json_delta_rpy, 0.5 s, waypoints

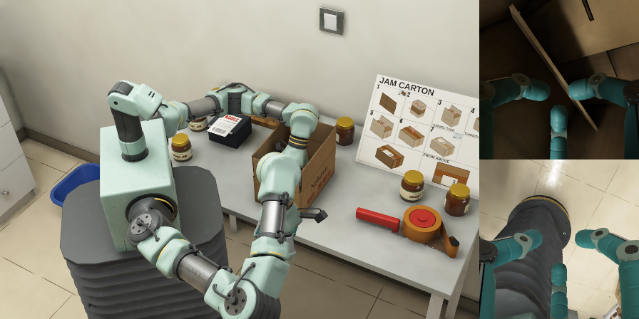R 333 -298 300, 0 0 -100, -76 -65 0, 40, tips 0 -28 146, 24 14 147, -24 14 147. L 437 131 56, -35 -35 -87, 58 65 -49, 22, tips 0 19 133, 16 -10 133, -16 -9 133. Base. Camera 153 -1205 1380, 8 75 -65, 98 -17 -7

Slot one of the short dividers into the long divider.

{"right": {"position": {"x": 0.1, "y": 0.1, "z": 0.0}, "rotation": {"roll": -0.1, "pitch": 0.0, "yaw": 0.0}, "thumb": {"thumb_x": 0.0, "thumb_y": -0.1, "thumb_z": 0.0}, "index": {"index_x": 0.0, "index_y": 0.1, "index_z": -0.1}, "middle": {"middle_x": 0.0, "middle_y": 0.1, "middle_z": -0.1}}, "left": {"position": {"x": -6.7, "y": -7.3, "z": 9.7}, "rotation": {"roll": -1.6, "pitch": 1.8, "yaw": 0.0}, "grip": 0.16, "thumb": {"thumb_x": 0.0, "thumb_y": -0.1, "thumb_z": 0.2}, "index": {"index_x": 0.0, "index_y": -0.4, "index_z": -0.2}, "middle": {"middle_x": -0.2, "middle_y": -0.2, "middle_z": 0.2}}, "base": {"forward": 0.0, "left": 0.1, "turn_left": 0.0}}
